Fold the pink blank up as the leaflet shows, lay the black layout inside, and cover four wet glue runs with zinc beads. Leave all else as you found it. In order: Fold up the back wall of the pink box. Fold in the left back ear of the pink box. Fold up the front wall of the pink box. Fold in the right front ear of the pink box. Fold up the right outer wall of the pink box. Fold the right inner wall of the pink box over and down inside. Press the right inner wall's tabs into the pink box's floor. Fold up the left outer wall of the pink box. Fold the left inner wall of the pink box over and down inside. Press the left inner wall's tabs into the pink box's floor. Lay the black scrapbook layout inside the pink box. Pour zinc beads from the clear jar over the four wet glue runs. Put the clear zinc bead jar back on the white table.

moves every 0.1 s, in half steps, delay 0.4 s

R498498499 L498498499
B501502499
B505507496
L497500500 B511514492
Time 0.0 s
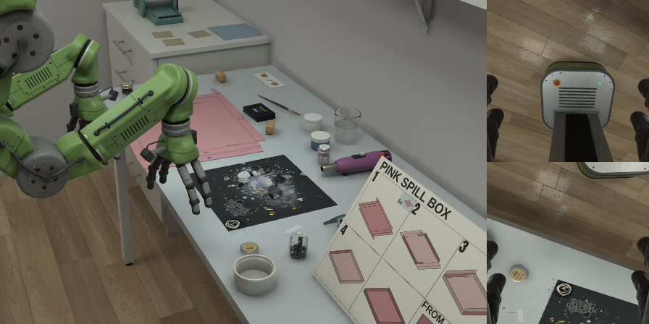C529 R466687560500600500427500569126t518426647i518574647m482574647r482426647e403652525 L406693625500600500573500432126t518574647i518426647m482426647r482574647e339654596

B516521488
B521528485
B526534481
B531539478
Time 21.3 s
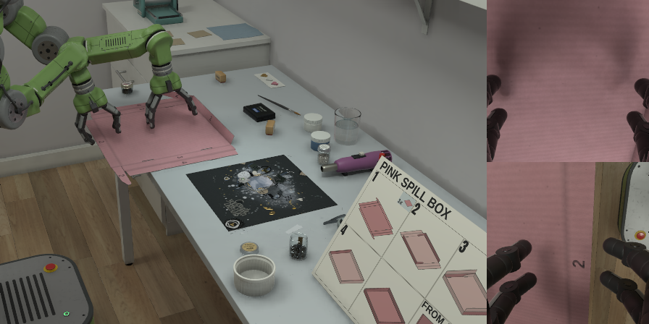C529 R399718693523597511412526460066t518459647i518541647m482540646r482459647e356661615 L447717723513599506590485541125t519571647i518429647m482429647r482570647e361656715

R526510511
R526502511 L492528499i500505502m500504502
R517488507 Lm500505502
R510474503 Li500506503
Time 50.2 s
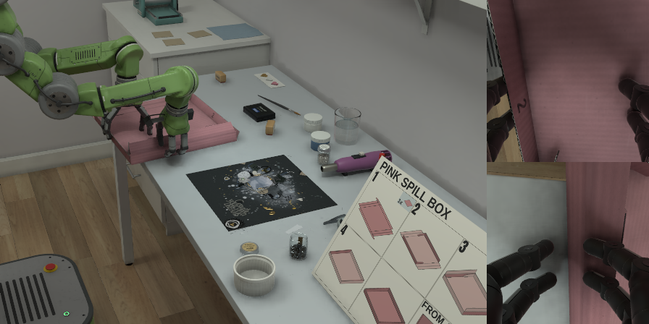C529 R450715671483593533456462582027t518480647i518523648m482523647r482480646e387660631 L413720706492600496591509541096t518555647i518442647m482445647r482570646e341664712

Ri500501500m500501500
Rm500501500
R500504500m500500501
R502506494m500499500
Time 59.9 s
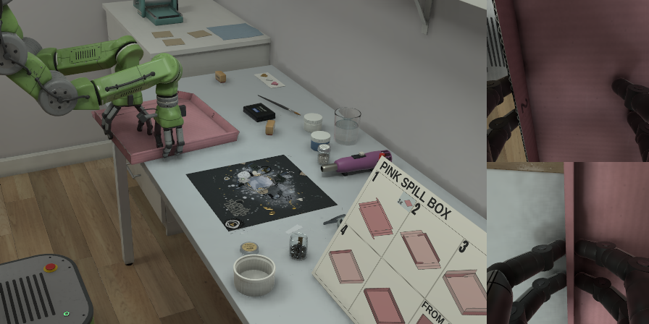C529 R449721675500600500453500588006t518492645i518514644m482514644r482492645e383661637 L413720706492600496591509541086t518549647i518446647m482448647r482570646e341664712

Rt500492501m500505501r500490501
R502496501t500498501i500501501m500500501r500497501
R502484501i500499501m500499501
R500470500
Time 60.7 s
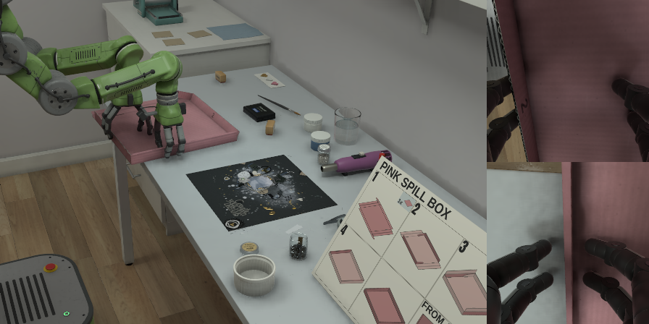C529 R449718676500600500453500588029t518478647i518523647m482522647r482477647e383660637 L413720706492600496591509541086t518549647i518446647m482448647r482570646e341664712

hold
Rt500504500i500496500m500496500r500504500
Rt500506500i500495500m500495500r500506500
Ri500495500m500495500
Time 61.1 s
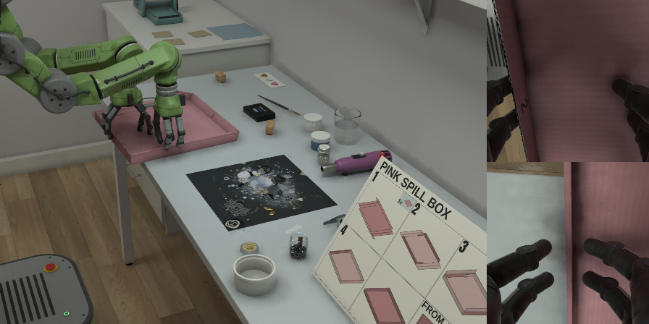C529 R449713675500600500453500588029t518478647i518522647m482522647r482477647e383659638 L413720706492600496591509541086t518549647i518446647m482448647r482570646e341664712

Rt500506500i500495500m500494500r500506500
Rt500505500i500495500m500494500r500506500
Rt500505500i500495500m500494500r500506500
Rt500506500i500495500m500494500r500506500
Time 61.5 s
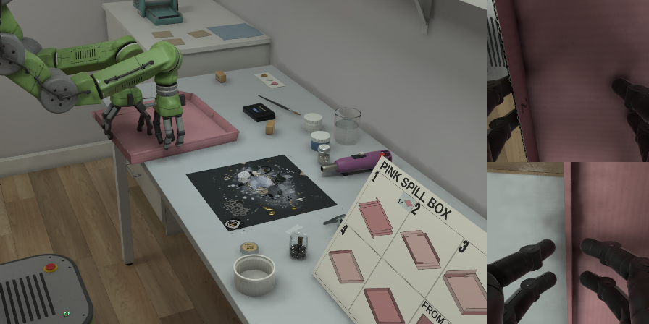C529 R449713675500600500453500588018t518483647i518518647m482517647r482483647e383659638 L413720706492600496591509541086t518549647i518446647m482448647r482570646e341664712

Rt500505500i500494500m500494500r500506500
Rt500505500i500494500m500494500r500506500
Rt500505500i500494500m500494500r500506500
R500502500t500502499i500497499m500498499r500502499
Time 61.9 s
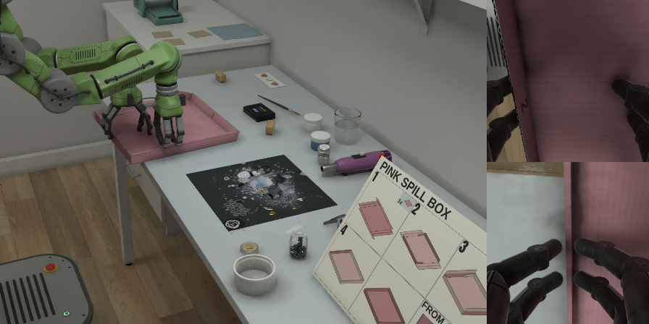C529 R449713676500600500453500588008t518489647i518513647m482511647r482488647e383659638 L413720706492600496591509541086t518549647i518446647m482448647r482570646e341664712

R500508500t500509496i500487494m500486494r500514494
R500514500t500520489i500472484m500472483r500529483
R500518500t500529482i500461472m500460471r500540471
R500520500t500527483i500462473m500461472r500538472
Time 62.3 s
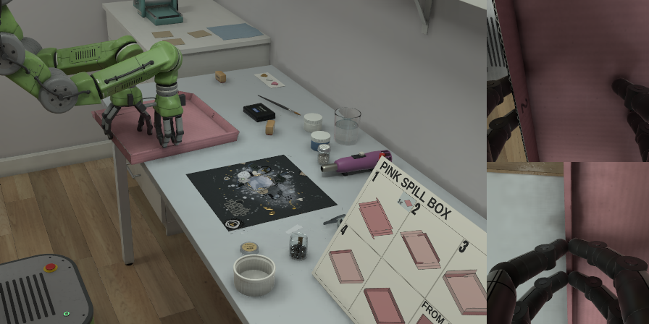C529 R449713675500600500453500588000t518494647i518508647m482507647r482493647e383659638 L413720706492600496591509541086t518549647i518446647m482448647r482570646e341664712

R501526498t500527482i500462472m500461471r500539471
R501532498i500461471m500460470r500540470
Rt500528481i500460470m500459469r500541469
Rr500541468
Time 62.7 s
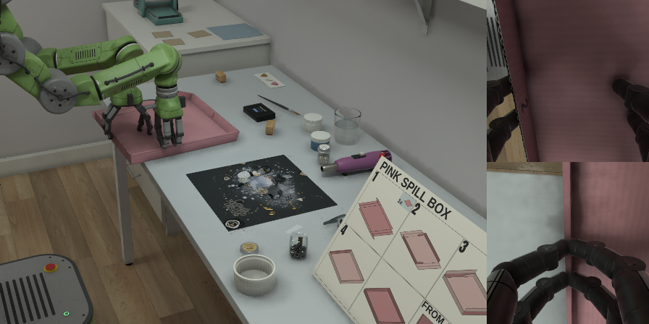C529 R449715676501600500453500588000t518497646i518506646m482505646r482495646e383659637 L413720706492600496591509541085t518549647i518447647m482450647r482570646e342663712

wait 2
R501510498t500527482i500461471m500460470r500540470 Lt500498501i500507501r500482504
R501490498t500519488i500470481m500469480r500531480 L499518504t500501500i500504500m500503500r500484503
R502472501t500501497i500492495m500492494r500507494 L506510508496494511500t500511501i500493500m500492501r500491502
R503458505500496500500t500496501i500501500m500502500r500498500 L511496512496488511500t500512500i500495499m500493500r500490501
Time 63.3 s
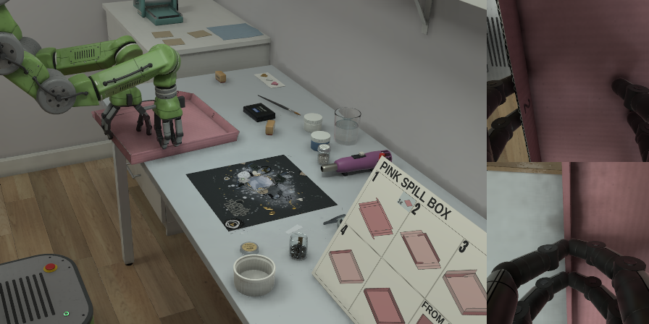C529 R449715676502600501453500588000t518497646i518506646m482505646r482495646e383660637 L412720706492600496591509541084t518548647i518449648m482451647r482570646e342663712

R503464516500488500500t500490501i500508501m500509501r500491501 L508472509497488510500t500518500i500489499m500487499r500497501
R507476525498480499500t500496501i500505501m500505501r500495501 L500450506t500518498i500485498m500484498r500506500
R510486535499474497500t500492500i500509500m500509500r500491500 L494440511497494503500t500514500i500484499m500484499r500513500
R510496541499468496500t500498500i500503500m500502500r500498500 L490446524497490503500t500507501i500490500
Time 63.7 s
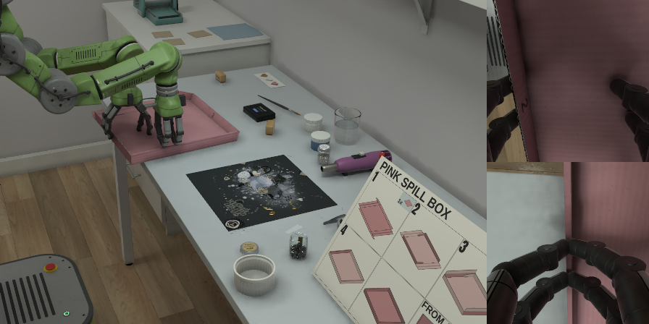C529 R450711676500600500452500588000t518494646i518506646m482505646r482494646e384659638 L414720707491599495589510543090t518550647i518444648m482445648r482566646e343663713

R512500546499462496500t500493500i500507500m500507500r500493500 L488462544497482503500t500504500
R514504547499462496500t500498500i500503500m500503500r500497500 L488476563494474504500
R516502547499462496500t500493500i500508500m500508500r500492500e512496514 L487486580492468504500m500501500e498482527
R514504547499462496500t500498500i500502500m500503500r500497500e510502514 L486492590492466504500e496480530
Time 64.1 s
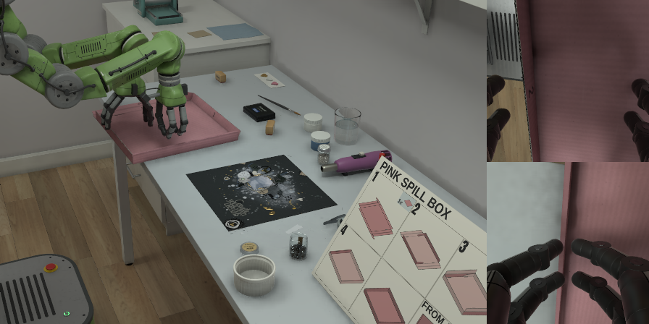C529 R452707682501600500439501579010t518487647i518513646m482513646r482487647e387656642 L414710709489599492586514549126t518572647i518427646m482427646r482572647e345660714

R514502547499462496500t500493500i500507500m500507500r500493500e510504514 L481494591494464504500e496482530
R514504547499462496500t500498500i500502500m500502500r500498500 L481494591494462504500e500484532
R516502547499462496500t500493500i500508500m500507500r500493500 L482494589493462502500
R515502545499464496500t500498500i500503500m500503500r500498500 L480494586493464502500
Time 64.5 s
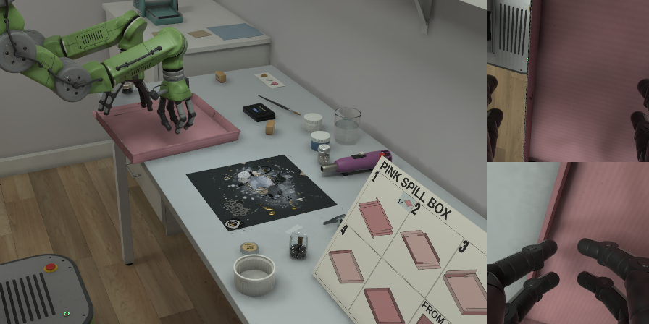C529 R455708691504600500420504559022t518481647i518519646m482519646r482481647e391655647 L412705723489598485575518564126t518574646i518425647m482426646r482574647e344657719

R515504545499462496500t500493500i500507500m500507500r500493500 L477498579495464503500
R515502545501462496500t500498500i500502500m500502500r500497500e512490516 L470498572494464504500e495488528
R515502545501462496500t500493500i500507500m500507500r500492500 L463502562492464504500
R515502545499462496500t500498500i500502500m500502500r500498500 L459504556493464502500
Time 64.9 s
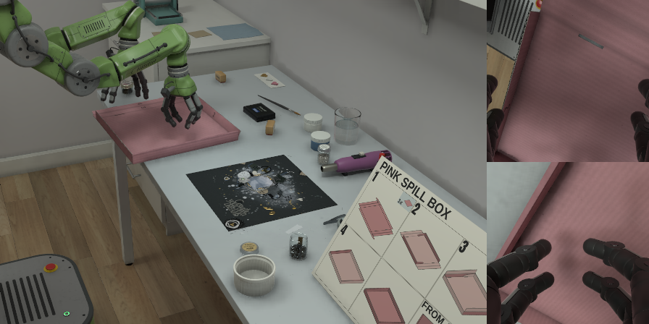C529 R459709702507600500407507535033t518475647i518524646m482524646r482476647e395652654 L408704742492597477554524580126t518574646i518426647m482426646r482574647e344655726

R514502547499462496500t500493500i500507500m500507500r500493500 L455506548495462503500
R515502545499464496500t500498500i500502500m500503500r500498500 L449508540494464504500
R515502545501464496500t500493500i500507500m500508500r500493500 L444512530492464504500
R514502542501462496500t500498500i500503500m500503500r500498500 L439514525492464504500
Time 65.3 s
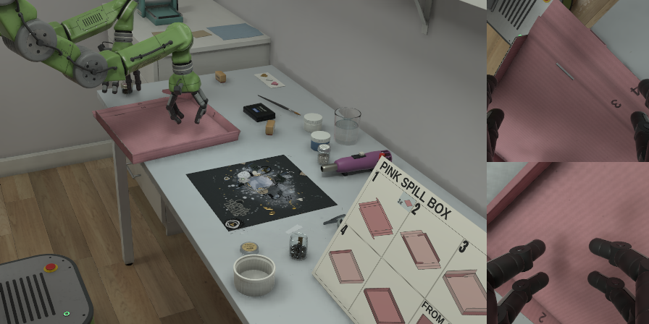C529 R462710712509600502401509508044t518470647i518530646m482529647r482470647e399648660 L402705757497595470531530590126t518574646i518426647m482426646r482574647e341654731

R514502542499462496500t500493500i500508500m500507500r500493500 L436514521494464504500
R514504540499464496500t500498500i500503500m500502500r500497500 L437514520494464504500
R512510535501470496500t500493500i500507500m500507500r500492500 L439514520493464502500
R507518525501478496500t500490500i500511500m500511500r500489500e520456528 L439516520493464502500
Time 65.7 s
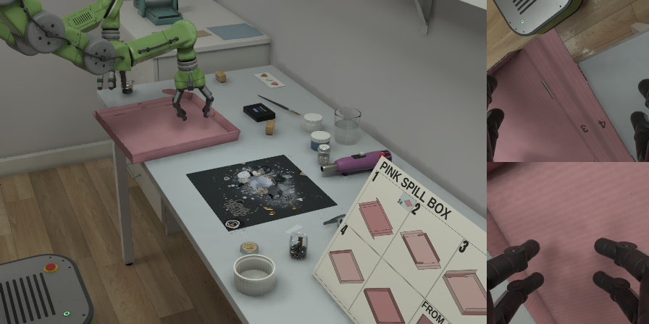C529 R466710722511599503403511481054t518464647i518535646m482535647r482465647e404641667 L391707765504593464505535593126t518574646i518426647m482426646r482574647e334656732

R502528513501486498500t500485500i500516500m500516500r500484500e517464520 L448524519494468504500
R497534503503492499500t500483500i500518500m500518500r500482500e514474515 L459534516494474504500
R495542496t500482500i500518500m500518500r500482500e514470515 L477548512497484501500
R494538494t500493501i500499500m500500499r500500499e519454521 L491556508500492500500
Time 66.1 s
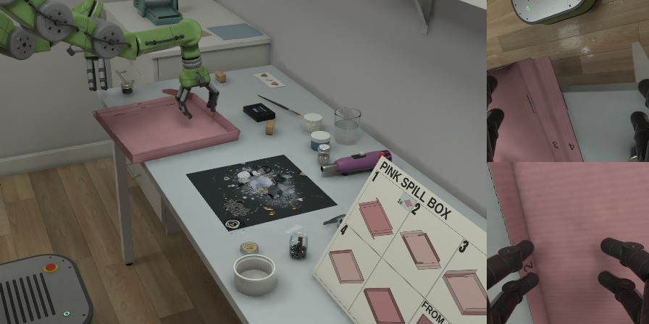C529 R469712730512599505410513458066t518459647i518541647m482541647r482459647e408632674 L378710770512592462479540589126t518574646i518426647m482426646r482574647e327659729

R490526492t500500499i500500499m500500499r500500499e504486508 L501554504500496500500e504508508
R485528489t500494498i500504500m500504500r500496499e485538487 L505544504e506500508
R490526491t500492499i500512501m500513501r500488500e480550483 L506524502e503500503
R492526491501502498500i500516500m500516500e485534489 L504508499e501504498
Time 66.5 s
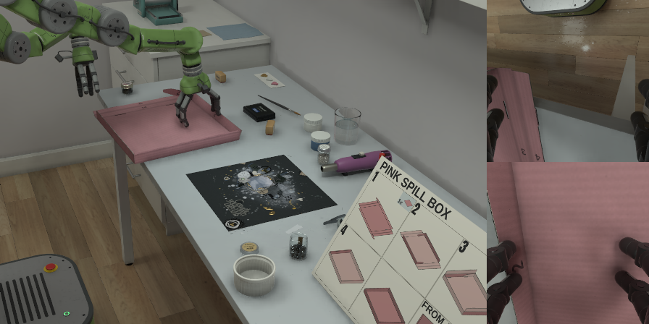C529 R469719732512599507413514453105t518440648i518561647m482561647r482439647e412624678 L371718773517590461464543583126t518574646i518426647m482426646r482574647e326663729

Rt500495500i500516498m500517498e486526491
Rt500503500i500502499m500506498r500501499
Rt500508499i500489500m500498498r500508499
Ri500487500m500496498r500510499
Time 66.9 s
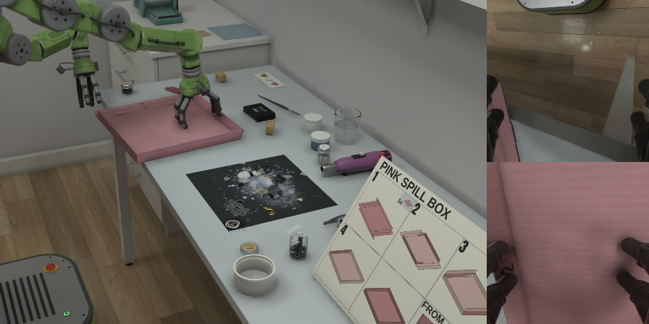C529 R468719732511599506413513453112t518435647i518563648m482559648r482435647e412626677 L372726774517590461463543583126t518574646i518426647m482426646r482574647e326663730

Ri500488500m500498499r500504499
Ri500492501m500499500r500505500
Ri500491502r500503500
Rt500501500i500490502
